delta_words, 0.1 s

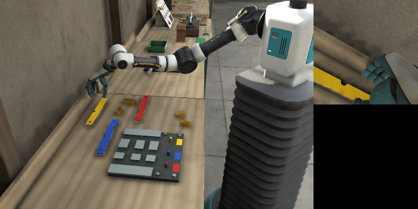R -289 636 1199, -2 98 -18, -99 1 15, 44, tips 15 17 124, 21 76 125, 4 76 125, -12 77 122, -27 79 109. Base. Camera 723, -1 50 87, 100 1 0

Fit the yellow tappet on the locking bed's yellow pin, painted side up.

R left 5 down 25 near 9 tipaway 5 tipright 1 open 1t500500500i500500500m500500500r500499500l500500501 B500500500
